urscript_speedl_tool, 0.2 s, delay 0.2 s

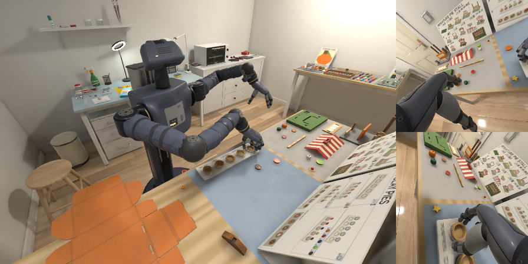R 270 586 685, 0 100 0, 99 0 -12, 47, tips 15 14 125, 24 76 126, 6 77 125, -10 41 60, -21 41 54. L 362 451 929, 0 100 0, -88 0 47, 96, tips 15 12 123, 21 -106 124, 4 -106 125, -13 -107 122, -28 -104 102. Base. Camera 621, -2 57 82, 100 3 0

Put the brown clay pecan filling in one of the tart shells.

speedl(in_tool([-0.046, 0.011, -0.083, 0.00, 0.00, -0.12]), a=5) # right
rq_move(107) # right
set_thumb([0.000, 0.000, 0.000]) # right
set_index([0.000, 0.000, 0.000]) # right
set_middle([0.000, 0.000, 0.000]) # right
set_ring([0.000, 0.000, 0.000]) # right
set_little([0.000, -0.002, 0.008]) # right
speedl(in_tool([0.000, 0.000, 0.000, 0.00, 0.00, 0.00]), a=5) # left
rq_move(0) # left
set_thumb([0.000, 0.000, 0.000]) # left
set_index([0.000, 0.000, 0.000]) # left
set_middle([0.000, 0.000, 0.000]) # left
set_ring([0.000, 0.000, 0.000]) # left
set_little([0.000, 0.000, 0.000]) # left
set_base([0.000, 0.000, 0.00])
